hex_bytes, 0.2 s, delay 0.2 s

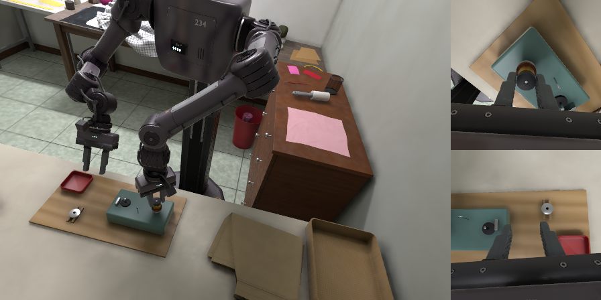R -309 659 557, -6 84 -54, -99 0 12, 41. L -106 719 502, 1 100 0, -84 0 -54, 28. Camera 840, 11 67 73, 99 -17 0

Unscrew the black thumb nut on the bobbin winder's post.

800800800800800800A0D7FD7FD7FB7EF7F22C0D3C
